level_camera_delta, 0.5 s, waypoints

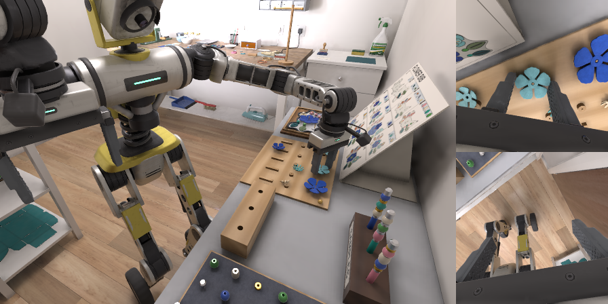R -227 220 272, 0 100 0, -73 0 -68, 110. L 280 430 562, 0 100 0, -89 0 -46, 47. Base. Camera 457, 0 56 83, 100 0 0

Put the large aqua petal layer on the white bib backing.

L500482500500500500495
